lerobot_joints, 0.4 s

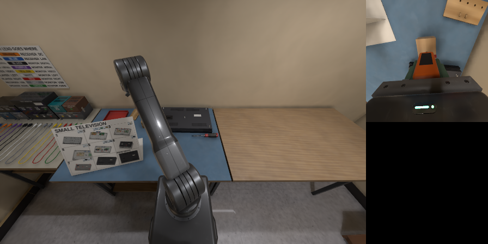R joints -33 56 57 0 67 -67, 636 290 161, 0 0 -100, 99 17 0, 42. Torso joints 513. Base. Head 0 45. Camera -86 2 757, 71 0 -71, 0 -100 0
{"j1.pos": -32.5, "j2.pos": 56.1, "j3.pos": 57.3, "j4.pos": -0.1, "j5.pos": 66.7, "j6.pos": -67.2, "grip.pos": 38, "t1.pos": 512.7, "forward.pos": 0.0, "left.pos": 0.0, "turn_left.pos": 0.0, "pan.pos": 0.1, "tilt.pos": 45.0}

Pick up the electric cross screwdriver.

{"j1.pos": -32.5, "j2.pos": 54.2, "j3.pos": 56.3, "j4.pos": -0.1, "j5.pos": 69.6, "j6.pos": -67.1, "grip.pos": 29, "t1.pos": 512.8, "forward.pos": 0.0, "left.pos": 0.0, "turn_left.pos": 0.0, "pan.pos": 0.0, "tilt.pos": 45.0}
